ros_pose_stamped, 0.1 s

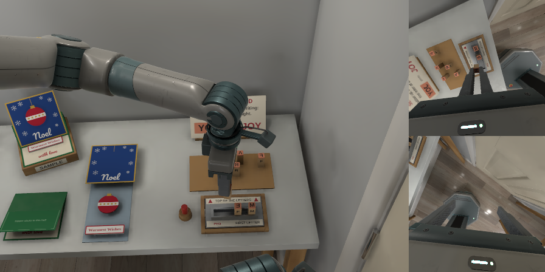R 404 -179 228, 0 0 -100, 0 -100 0, 128. L 573 191 103, 0 0 -100, -62 -79 0, 15. Base. Camera 272 -355 1007, 28 59 -76, 89 -46 -3
right_pose: {position: {x: 0.4039, y: -0.1787, z: 0.2279}, orientation: {x: -1.000, y: 0.000, z: 0.001, w: 0.000}}
right_gripper: {position: 0.1280}
left_pose: {position: {x: 0.5730, y: 0.1912, z: 0.1035}, orientation: {x: 0.946, y: -0.325, z: 0.000, w: 0.001}}
left_gripper: {position: 0.0149}
base: {forward: 0.0000, left: 0.0000, turn_left: 0.000}

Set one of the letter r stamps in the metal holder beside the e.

right_pose: {position: {x: 0.4039, y: -0.1785, z: 0.2280}, orientation: {x: -1.000, y: 0.000, z: 0.001, w: 0.000}}
left_pose: {position: {x: 0.5663, y: 0.1746, z: 0.0885}, orientation: {x: 0.973, y: -0.229, z: -0.001, w: 0.001}}
left_gripper: {position: 0.0091}
base: {forward: 0.0002, left: 0.0000, turn_left: -0.001}
